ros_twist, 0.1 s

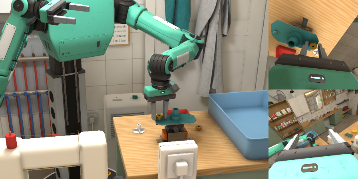R 500 -167 504, 73 68 -7, 67 -72 -17, 110. L 627 86 111, 0 -1 -100, -19 -98 1, 35. Base. Camera 1683 -671 733, -79 48 -37, 52 85 0

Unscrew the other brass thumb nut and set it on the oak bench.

right_twist: {linear: {x: 0.000, y: 0.000, z: 0.000}, angular: {x: 0.00, y: 0.00, z: 0.00}}
right_gripper: {position: 0.110}
left_twist: {linear: {x: -0.008, y: -0.001, z: -0.001}, angular: {x: -0.02, y: -0.08, z: -2.09}}
left_gripper: {position: 0.035}
cmd_vel: {linear: {x: 0.000, y: 0.000}, angular: {z: 0.00}}
